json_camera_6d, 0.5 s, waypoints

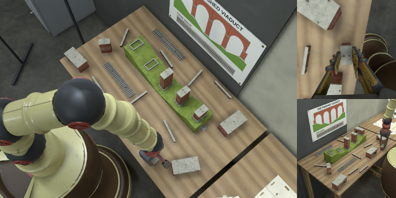R 16 251 1242, 3 38 93, -69 68 -25, 31. Base. Camera 1298, -3 -38 -93
{"arm": {"position": [0.016, 0.251, 1.242], "rotation": [0.725, 0.630, -0.278, -0.688, 0.679, -0.255], "gripper": 0.031}, "base": [0.000, 0.000, 0.000]}

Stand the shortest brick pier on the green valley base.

{"arm": {"position": [0.005, 0.157, 1.190], "rotation": [0.566, 0.757, -0.326, -0.824, 0.534, -0.191], "gripper": 0.022}, "base": [0.000, 0.000, 0.000]}
